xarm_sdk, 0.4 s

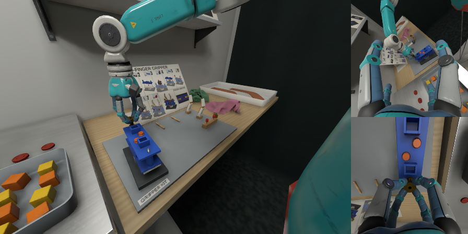R 484 -175 1005, -1 0 -100, 77 63 -1, 18, tips 0 -15 124, 16 0 123, 0 16 123, -15 0 123. L 419 93 1265, 1 -89 -46, -100 -1 0, 126, tips 0 73 123, 73 0 123, 0 -73 123, -73 0 123. Base. Head -42 28. Camera 144 -61 1181, 66 -59 -47, -67 -74 0
right.set_servo_cartesian([483.8, -175.3, 1004.5, -179.4, -0.3, 129.2])
right.set_gripper_position(119)
right.move_thumb(0.0, -15.0, 123.5)
right.move_index(16.4, 0.0, 123.0)
right.move_middle(0.0, 16.0, 123.2)
right.move_ring(-14.8, 0.0, 122.8)
left.set_servo_cartesian([418.6, 92.5, 1265.3, -180.0, -62.7, -89.7])
left.set_gripper_position(850)
left.move_thumb(0.0, 72.7, 123.1)
left.move_index(72.8, 0.0, 123.1)
left.move_middle(0.0, -72.8, 123.1)
left.move_ring(-72.8, 0.0, 123.1)
base.move(0.0, 0.0, 0.0)
head.move(-42.0, 27.9)

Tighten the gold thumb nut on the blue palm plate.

right.set_servo_cartesian([484.8, -175.3, 1003.6, -179.4, -0.2, 109.5])
right.set_gripper_position(18)
right.move_thumb(0.0, 5.0, 111.5)
right.move_index(-10.1, 0.0, 106.5)
right.move_middle(0.0, -11.0, 105.7)
right.move_ring(9.8, 0.0, 106.3)
left.set_servo_cartesian([418.9, 92.6, 1265.2, -179.9, -62.7, -89.8])
base.move(0.1, 0.0, 0.0)
